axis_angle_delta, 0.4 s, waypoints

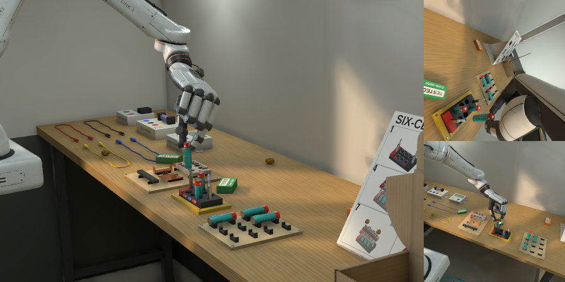R 503 -263 155, -42 -14 -90, 23 -97 4, 4, tips 21 48 176, 23 84 178, 9 63 95, -14 59 84, -31 58 76. Camera -331 -1728 567, 51 83 -24, 85 -53 -3

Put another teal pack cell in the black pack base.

position: 0.1 0.2 -1.2; rotation: 0.86 0.50 0.00 0.7; gripper: 0.0; thumb: 0.1 0.3 -0.1; index: 0.0 -0.3 -0.1; middle: 0.0 -0.1 0.1; ring: 0.0 0.0 0.1; little: 0.1 0.0 0.1
